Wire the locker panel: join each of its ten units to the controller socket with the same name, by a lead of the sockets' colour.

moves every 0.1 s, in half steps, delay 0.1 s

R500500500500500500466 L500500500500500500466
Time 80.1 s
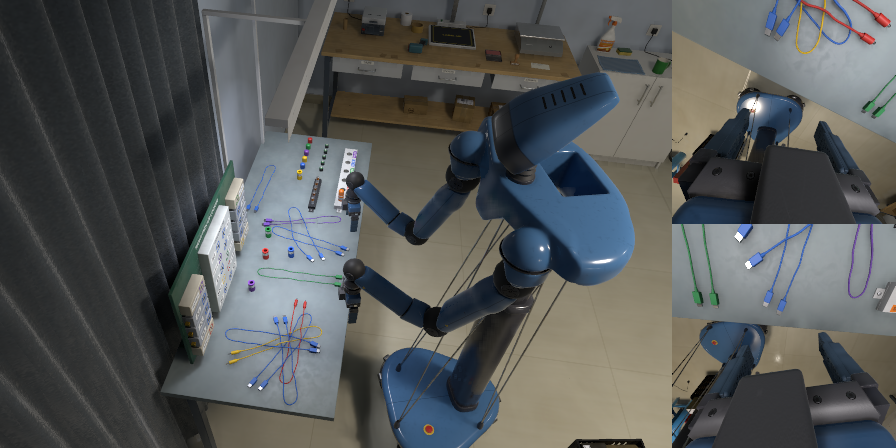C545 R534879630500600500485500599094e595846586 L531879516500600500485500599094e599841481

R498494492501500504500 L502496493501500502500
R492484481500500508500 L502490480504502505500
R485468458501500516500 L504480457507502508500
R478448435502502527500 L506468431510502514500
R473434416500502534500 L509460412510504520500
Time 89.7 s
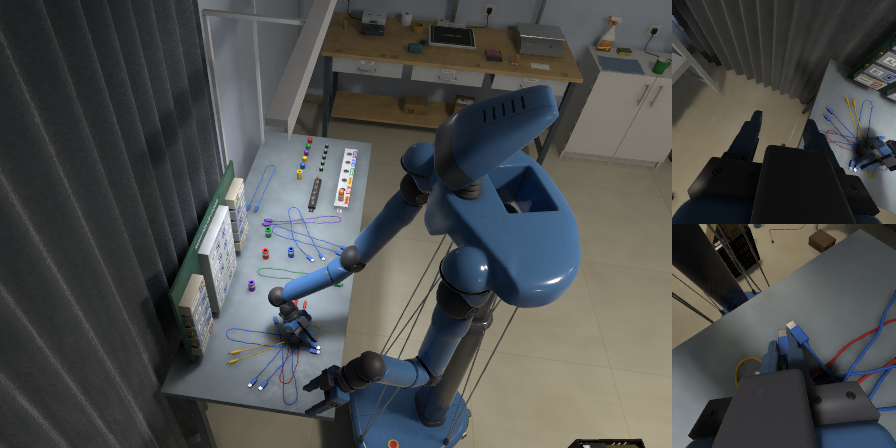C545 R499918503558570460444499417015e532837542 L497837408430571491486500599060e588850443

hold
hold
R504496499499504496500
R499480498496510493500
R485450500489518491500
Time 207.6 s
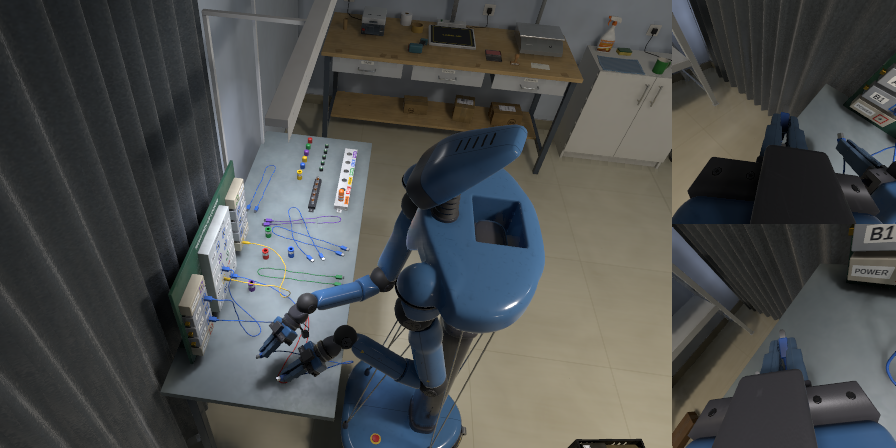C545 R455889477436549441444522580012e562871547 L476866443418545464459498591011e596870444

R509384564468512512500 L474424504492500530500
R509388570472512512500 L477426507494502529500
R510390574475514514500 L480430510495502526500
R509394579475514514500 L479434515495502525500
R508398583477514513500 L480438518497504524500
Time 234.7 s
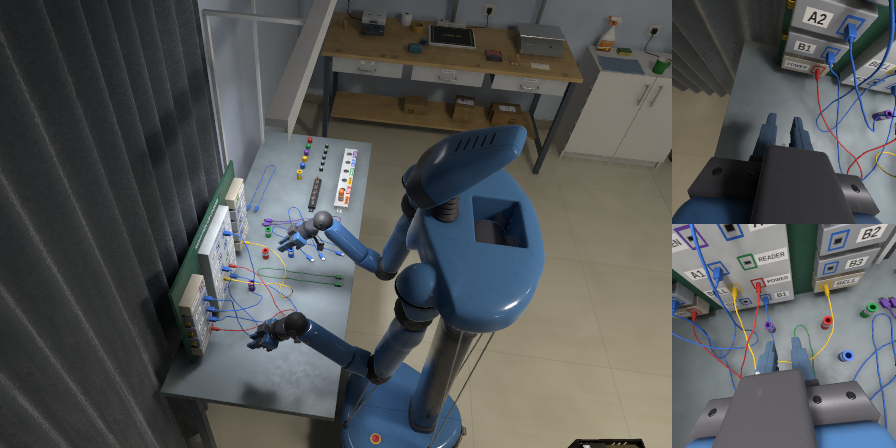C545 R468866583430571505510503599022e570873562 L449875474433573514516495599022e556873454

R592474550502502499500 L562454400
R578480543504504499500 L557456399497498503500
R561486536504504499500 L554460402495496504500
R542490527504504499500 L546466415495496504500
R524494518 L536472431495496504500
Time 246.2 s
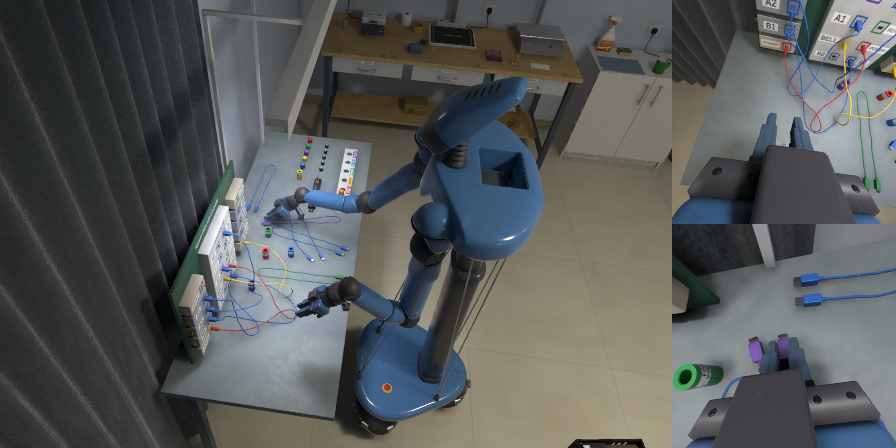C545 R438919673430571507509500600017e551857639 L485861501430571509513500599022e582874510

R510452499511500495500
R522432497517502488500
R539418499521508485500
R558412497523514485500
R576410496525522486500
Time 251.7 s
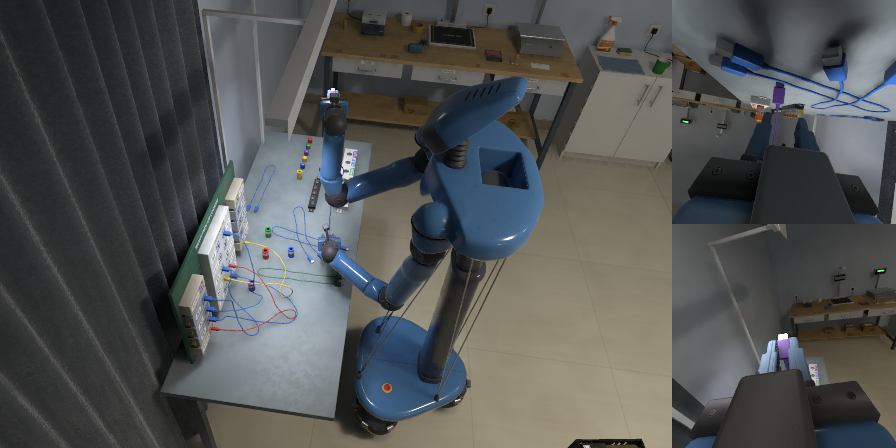C545 R508743663496509600600499505017e516817605 L510905632496550587400500495034e570871526

hold
hold
hold
hold
hold
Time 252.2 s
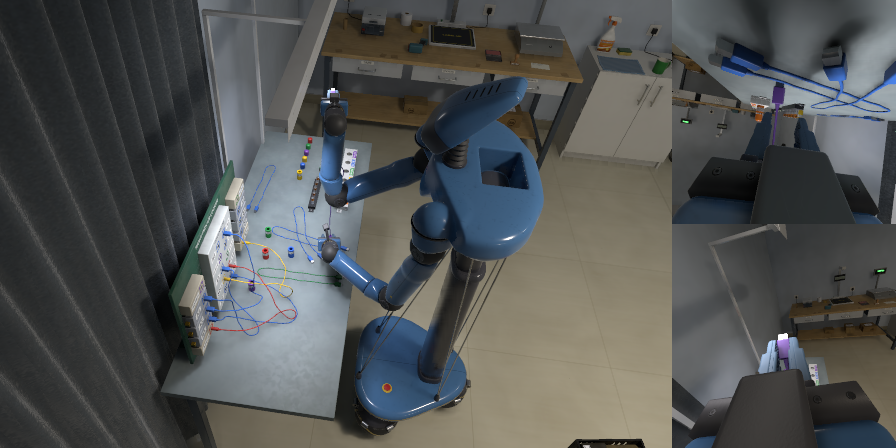C545 R508743663496509600600500505017e516817605 L510905632496550587400500495034e570871526

hold
hold
hold
hold
hold
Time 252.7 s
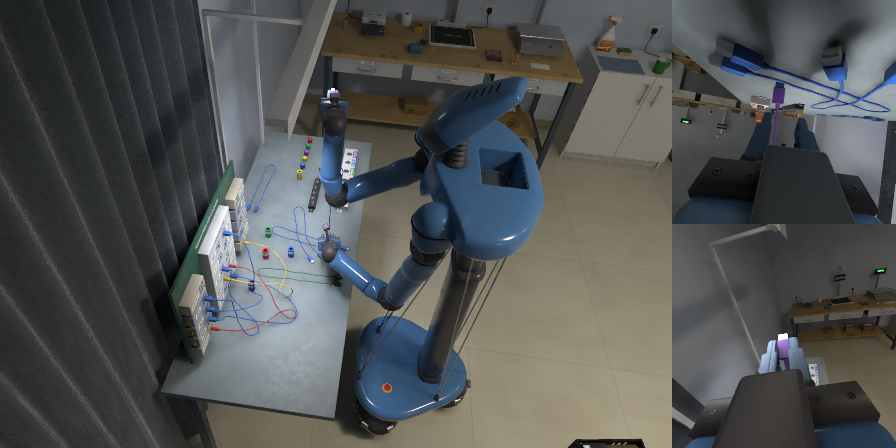C545 R508743663495509600600500505017e516817605 L510905632496550587400500495034e570871526

hold
hold
L507504494493498496497
L514510490481494493500
L524524491467488489500
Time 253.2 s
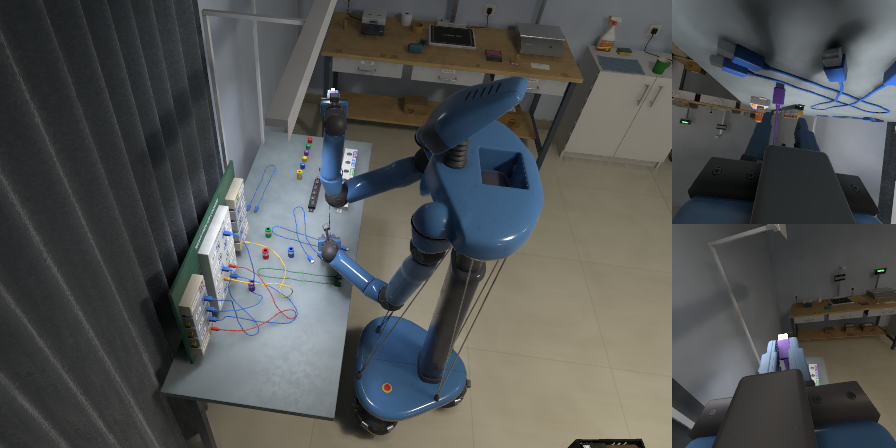C545 R508743663495509600600499505017e516817605 L510906632496552585400501495034e570871526

L530534495457480488500
L516534512458474492500
L499530532464474498500
L490522536475482501500
L491512532488490502500
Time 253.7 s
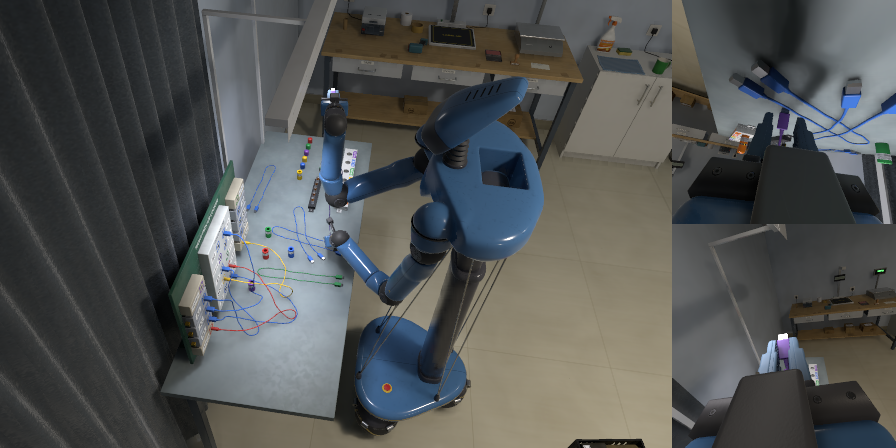C545 R508743662496509600600500505017e516817605 L515914634487578561403503475031e570870533

L492506521
L495500512500500500469
L497498505
hold
hold
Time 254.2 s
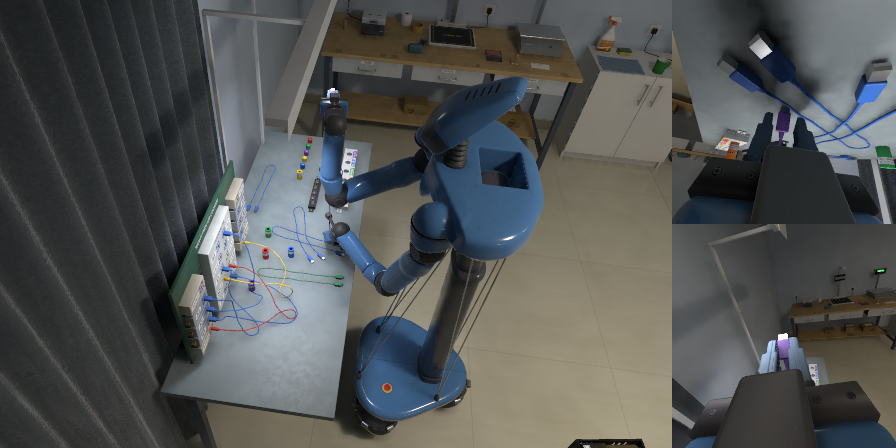C545 R508743663495509600600500505017e516817605 L513915639484581556404501471031e567867540

hold
hold
L502500499
hold
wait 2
R502510508498502501500 L496488493502500499500
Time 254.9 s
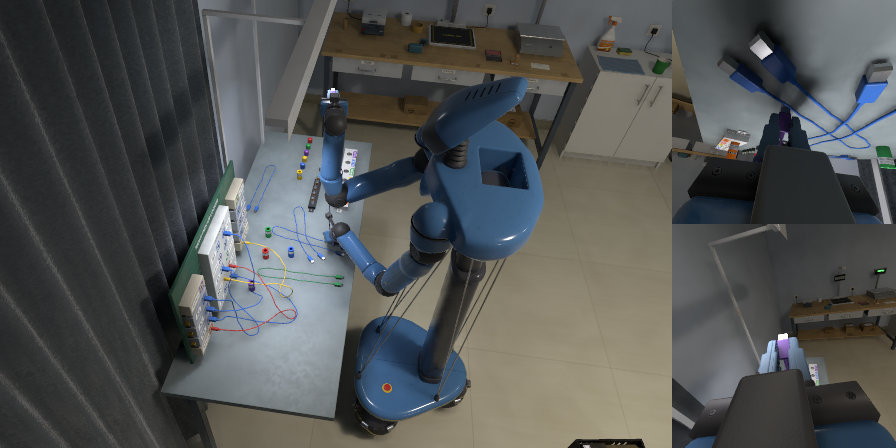C545 R508743663495509600600500505017e516817605 L513915639484581557404501471016e567867539

R504526513498504501500 L488472483506500500500
R504546522495506497500 L479446466511500501500
R504564528491508497500 L470426450513500502500
R503572524488506495500 L462414436512502507500
R501576516488504495500 L456410430510502512500
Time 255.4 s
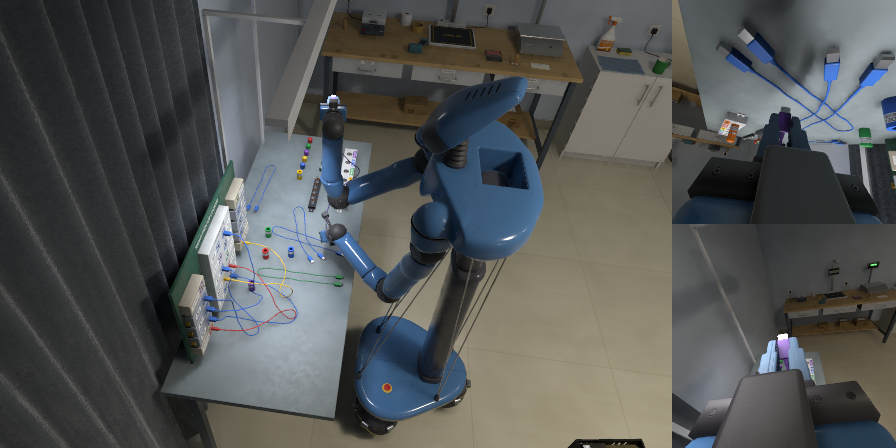C545 R509756669501515599600497499017e520827611 L506900628482575564404502471016e568870531

R496574507488502495500 L452410425507500517500
R492570500488498495500 L450414419506498521500
R487566491490496495500 L449418415503496522500
R482562482490494495500 L447420414499494525500
R476560476490490495500 L444422412498494528500
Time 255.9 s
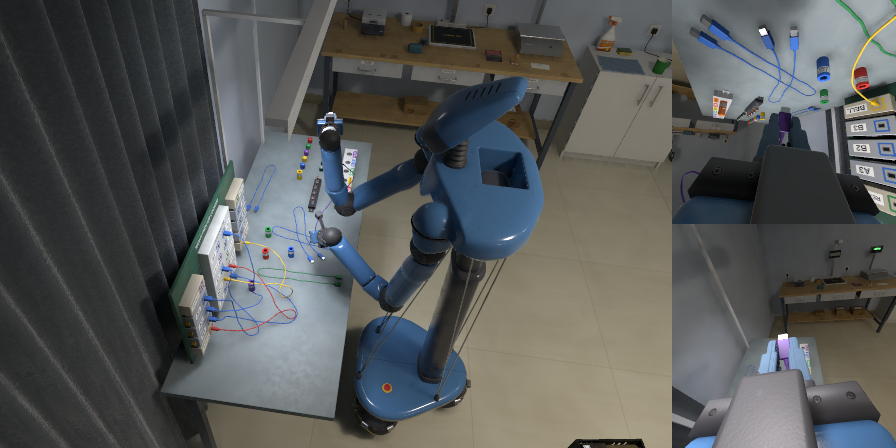C545 R506776668500524597600492502017e528838613 L492876606467567566406484469016e569872524

R472558471490488495500 L445426408494492529500
R470554463489486493500 L444428404490490530500
R468552457491484492500 L443430402488488531500
R467550452492482494500 L443430400488486529500
R465548446492482494500 L444434398486484529500
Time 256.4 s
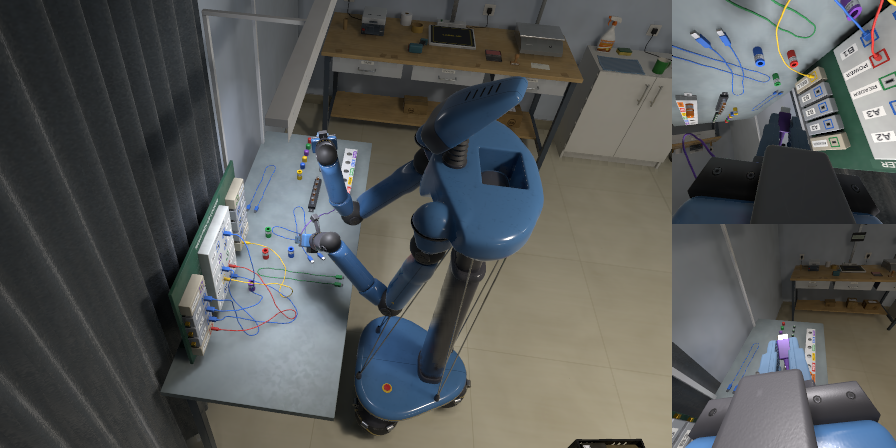C545 R499790659490532594598487514017e533844609 L479859583446561559416460464016e568872520

R464546442492480494500 L447438393482482530500
R463546438493478492500 L450438390480480529500
R461544432493476492500 L452440389476480526500
R462542428494476493500 L453444387476480524500
R460542424494476493500 L455446384473480523500
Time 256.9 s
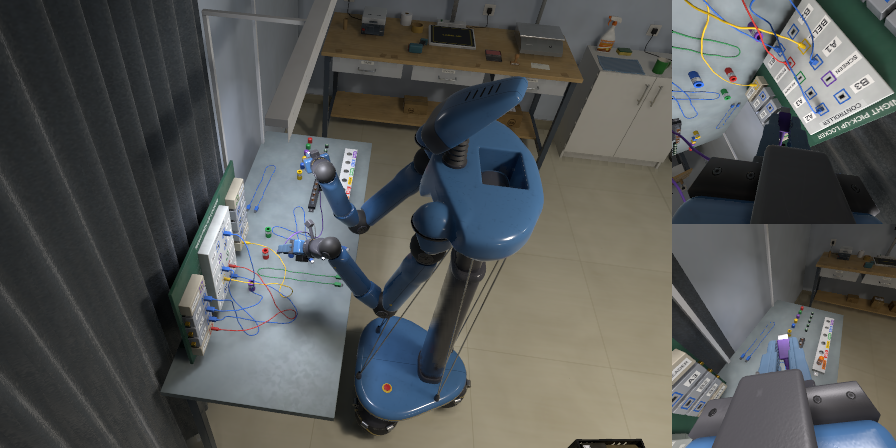C545 R488802642474539588592483535017e539849601 L465842553423552538436433462016e563871518

R459540420494474493500 L456448382471478521500
R458538415494470493500 L458450381470478519500
R456538409494468493500 L457454379467478516500
R454538403494468493500 L457458379466478512500
R452536397494466493500 L457460379464480511500
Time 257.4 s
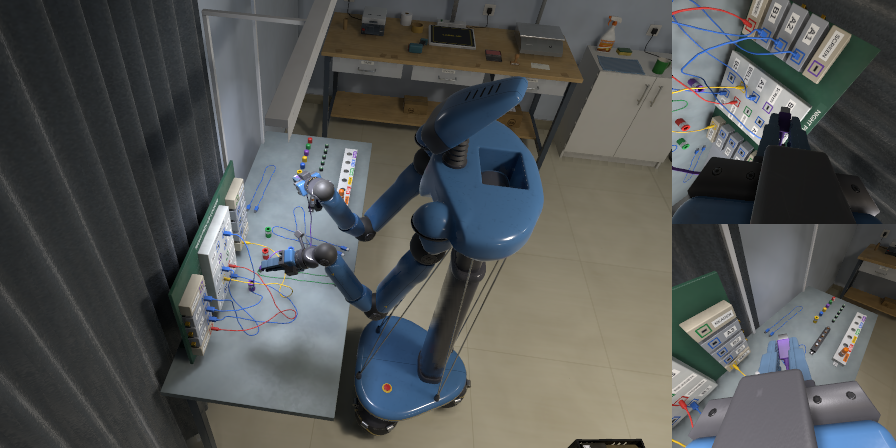C545 R476813618455546576578480559017e545851594 L453829521410544508456414473016e554868514

R451534392492464494500 L455462378460482506500
R450534388492464494500 L452466381456482501500
R446534385490464495500 L445470393453488495500
R441534388488464495500 L437476408447496491500
R432532399488468495500 L427482438441508484500
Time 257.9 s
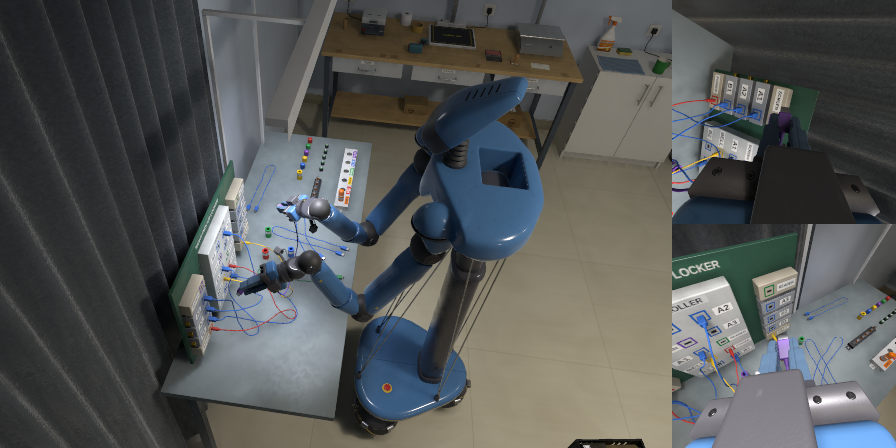C545 R460824585434555552551482584017e546849585 L437819487411539477458410509016e538860506

R424530414487470498500 L420490472438520475500
R425526431487474498500 L425498508439530470500
R434524447486480496500 L436504536441536470500
R446522454488484495500 L453508552443542469500
R455522455490484495500 L469510555447546468500
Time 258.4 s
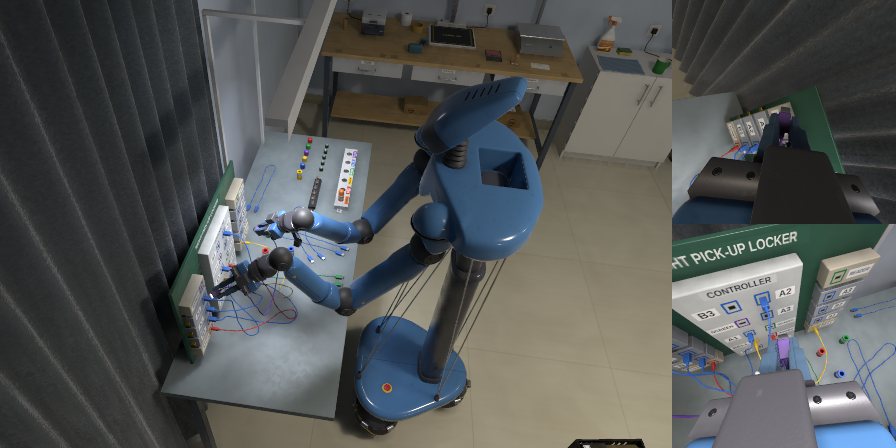C545 R443832567428562532533489594017e541843582 L420819488415547476450439561016e526851506

R461524455490486495500 L485512553448548467500
R464526457490486495500 L497518551451552469500
R463528461492488494500 L501524546456554471500
R459532468494488493500 L502530541463556474500
R451536481494488495500 L497538532473554479500
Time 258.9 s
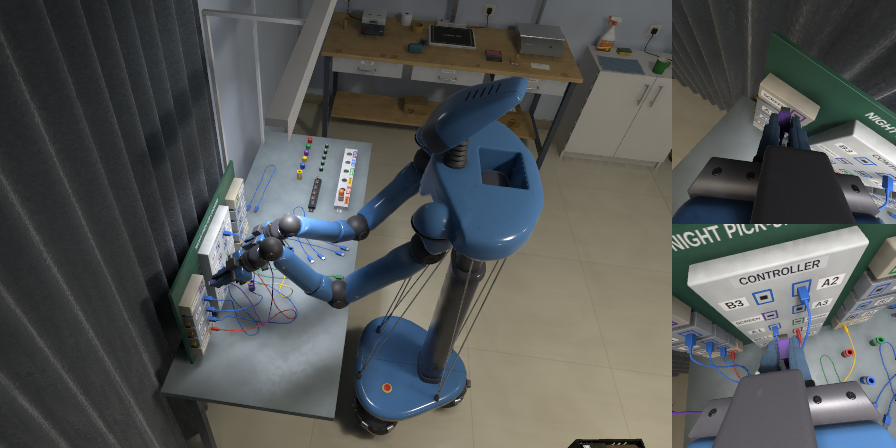C545 R431841554429569517519496598017e535835580 L417825502423564493484492598016e519845509

R445538491493490496500 L490542524481548485500
R448532499493494498500 L484536515491534490500
R456524505496496501500 L480528508498520494500
R469516507499496502500 L483518505501510498500
R481506506 L490508503
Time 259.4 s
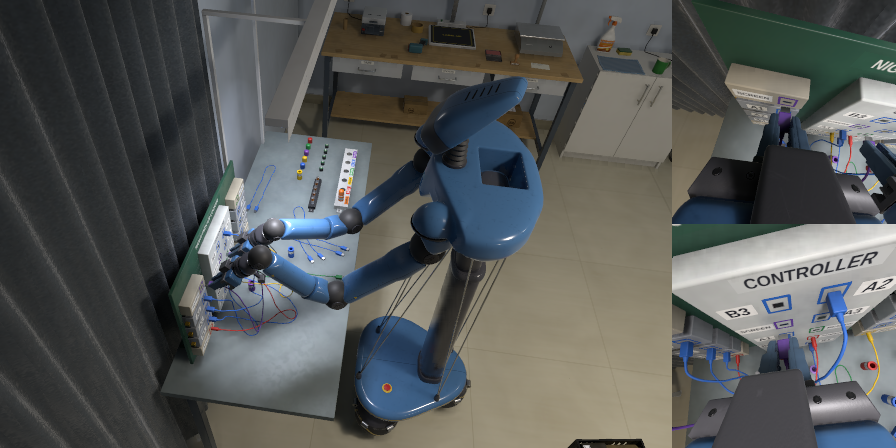C545 R419849553430571510513499599017e530829582 L413834506429570508512501599016e517843506

R493502504
L500500500500500500500
hold
hold
hold
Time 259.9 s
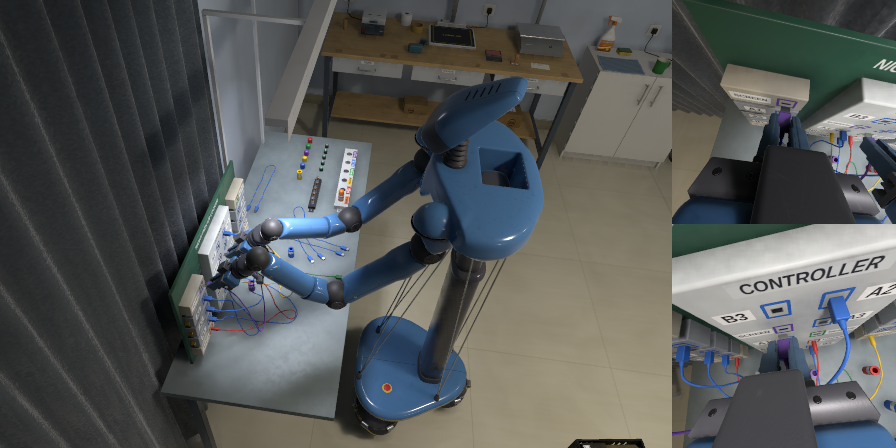C545 R418850554429570509513500599017e529828583 L413835507429570509513500599016e517842506

R500498500
hold
hold
hold
R498506501 L501506502499500498500
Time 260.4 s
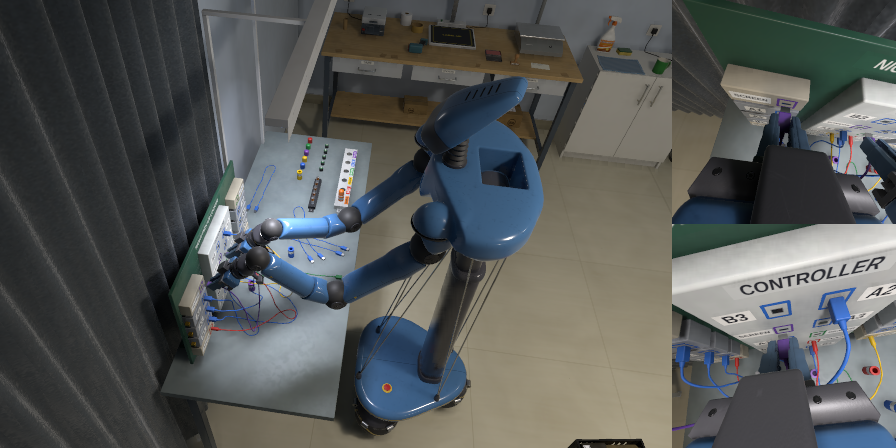C545 R418850554429570509513500599017e529828583 L413835507429570509512500599016e517842506

R496516501499500502500 L499514502501500496500
R490522503499498504500 L495522504500500494500
R487526504 L490524503498500494500
R487520504501500502500 L489516503499500496500
R488508502 L490506503
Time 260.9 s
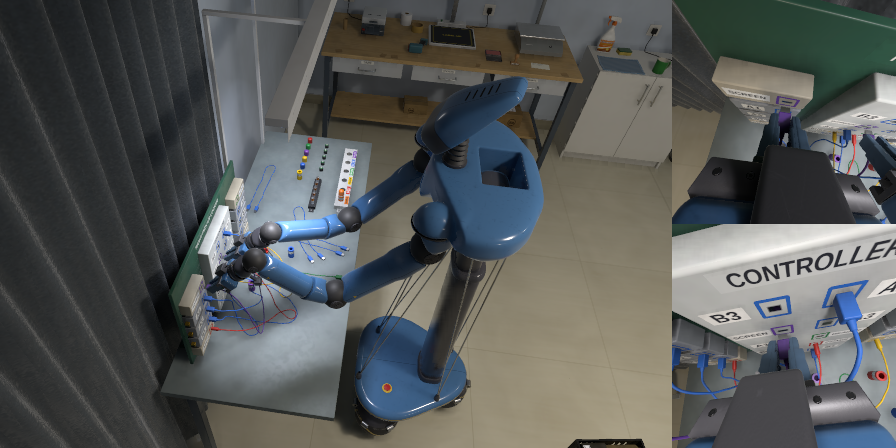C545 R415855554428569509512500599017e528828584 L411840507433574508512500599016e516842507

R490500501 L492500502
R492498500 L492498500
R490498501 L490498501
R489496503 L488498502
R489498503
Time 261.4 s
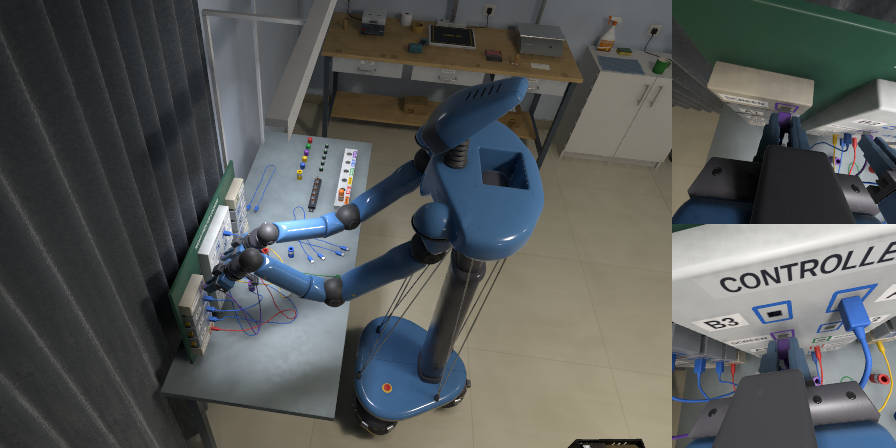C545 R413856554428569509512500599017e527825583 L409840508433574508512500599016e515840507

hold
R490498501
hold
L492500502
R484498503499500504500 L486500502501500504500
R478498503 L480498502
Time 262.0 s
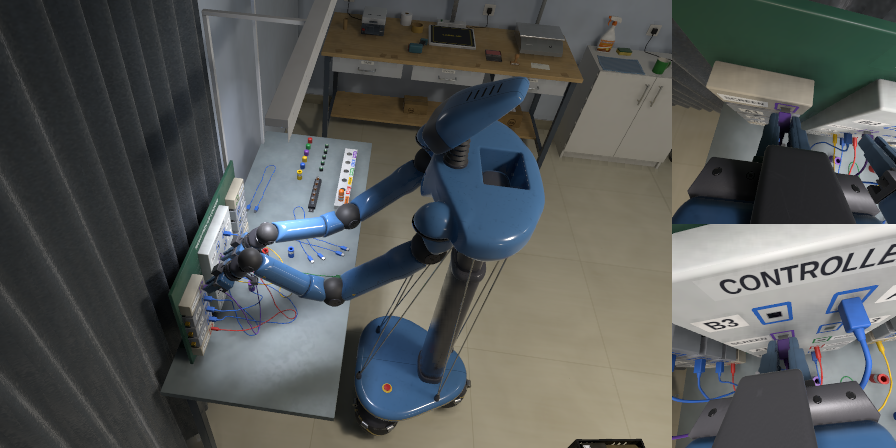C545 R413856554428569509512500599017e526824583 L408840508433574509512500599016e514839507

R472498504500500506500 L478498503500500506500
R468498503 L473498502
R468498503500498508500
L478498503
hold
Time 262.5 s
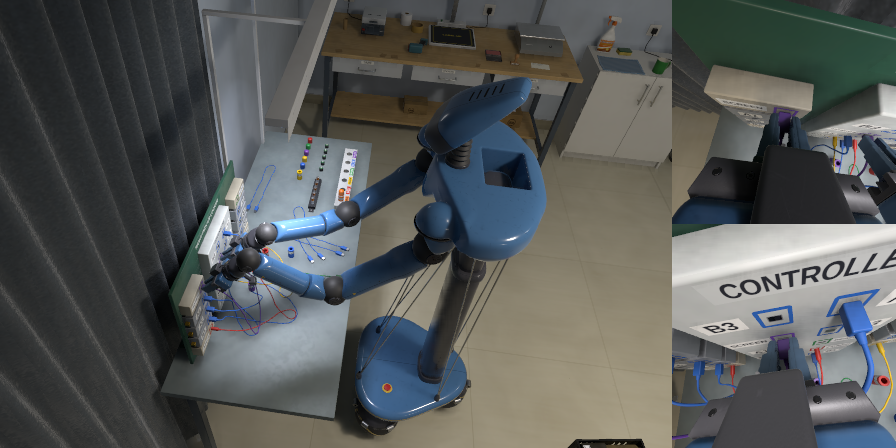C545 R412856555428568509512499599017e525821583 L407840508433574508512500599016e514838507

hold
R488498502499500502500 L492498500501500504500
R498498499498500501511 L499498498500500500511
R500498500 L502498499
hold
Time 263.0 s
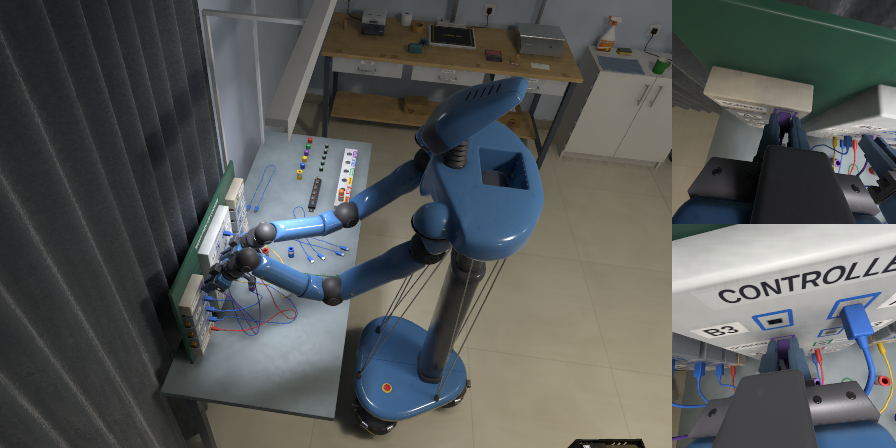C545 R411856555429569509513500599017e525822583 L406840508434574509513500599016e514839507

hold
hold
hold
R502498499 L502498499
R510494497 L512492498
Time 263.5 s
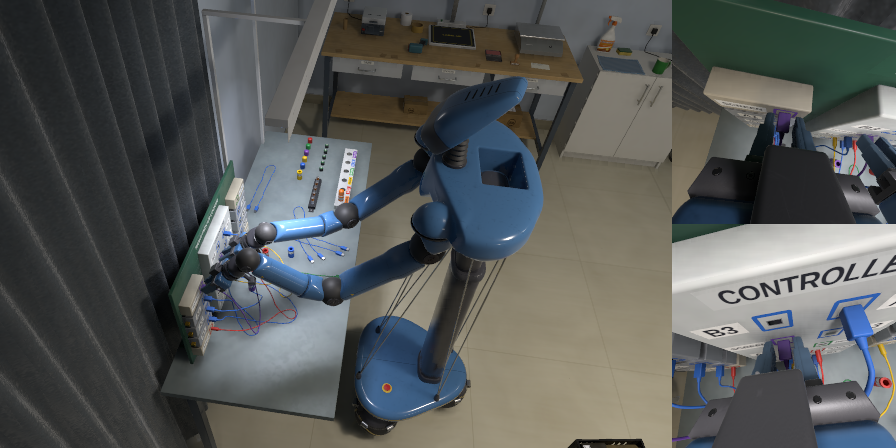C545 R411856555428569509512500599028e526823583 L406840508433574508513500599027e514839507

R520488496501498496500 L526486496
R541480498502496491500 L553478495
R560474499500492487500 L577472491501500502500
R580482509502484480500 L597478490501500504500
R593490524505476474506 L610492490501502504500
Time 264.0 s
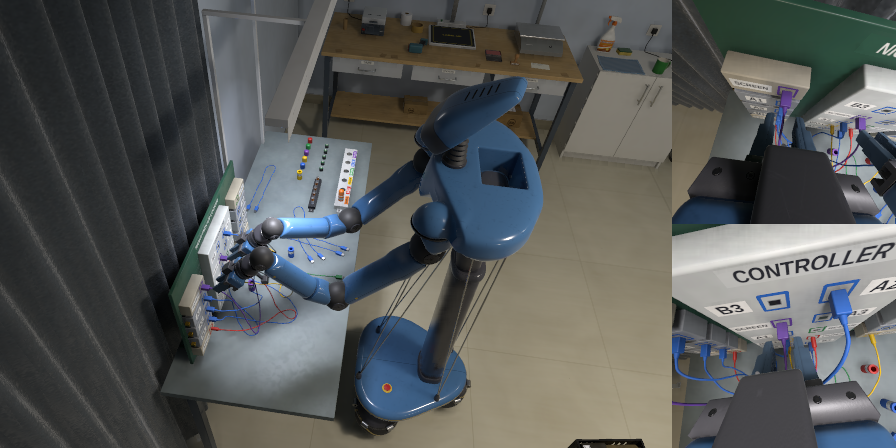C545 R422851554433574506507499600028e529830584 L420835506432573509513500599027e518844506

R599508545505466469500 L612510491501502504500
R601524564505456467500 L610524492501502504500
R596538576503446470500 L608536492
R587544582503438474500 L607542493499502502500
R582548584498434480500 L605548494
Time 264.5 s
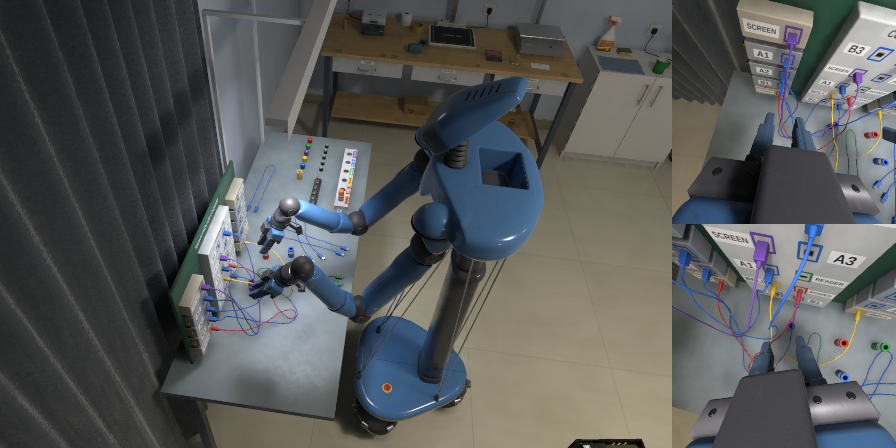C545 R450858571459590485461498592034e539848600 L453842503429569510514500599027e544863505

R579552583493432483500 L602554492
R575556584491432490500 L598556493
R571558583486432496500 L594556493
R567562582480436504500 L580550495501498498500
R560566582478442509500 L561542496501498496500
